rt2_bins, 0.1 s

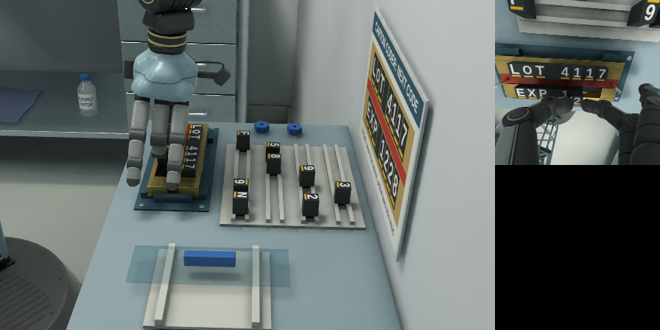R 616 165 56, -6 -7 -100, 63 -77 2, 12, tips 0 -19 158, 30 111 167, 0 16 160, -30 111 167. Base. Camera 1296 -446 572, -54 66 -52, 77 64 2

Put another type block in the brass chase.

0 129 129 128 125 132 128 255 128 128 128 128 128 128 128 128 128 128 128 128 128 128 128
